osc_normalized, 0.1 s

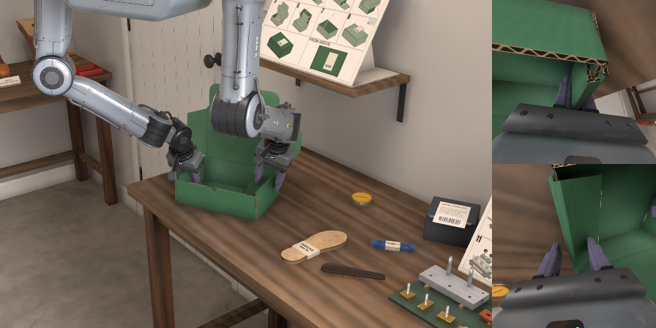R 346 -118 74, 16 27 -95, -16 96 24, 50. L 312 118 34, 46 10 -88, -11 99 6, 14. Base. Camera -1021 -898 850, 77 48 -42, 53 -85 0

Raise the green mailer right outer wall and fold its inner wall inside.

[-0.011, 0.009, -0.048, -0.112, -0.109, -0.023, 0.19, 0.000, 0.000, 0.000, 0.000, 0.000, 0.000, 0.81, 0.000, 0.000, 0.000]
